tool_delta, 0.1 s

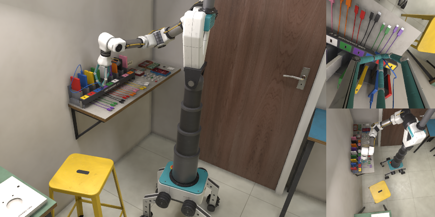R -346 786 1549, -17 98 6, -55 -5 -83, 0, tips 0 -3 200, 5 3 200, -5 4 200. Base. Camera 1737, 2 52 85, 100 -4 0

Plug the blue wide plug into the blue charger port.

R536508502501493542537t500522490i471483485m528482484 B500500500
